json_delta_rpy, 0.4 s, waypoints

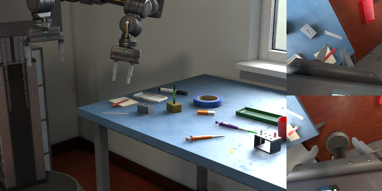R 457 -25 203, 0 0 -100, 0 -100 0, 110. L 560 227 115, 19 -35 -92, -56 -80 19, 43. Camera 1977 -544 533, -82 50 -29, 53 85 -2

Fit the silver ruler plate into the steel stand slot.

{"right": {"position": {"x": -0.2, "y": 0.0, "z": 0.2}}, "left": {"position": {"x": 12.6, "y": -15.9, "z": -14.3}, "rotation": {"roll": 13.9, "pitch": -2.4, "yaw": -33.4}, "grip": 0.34}}
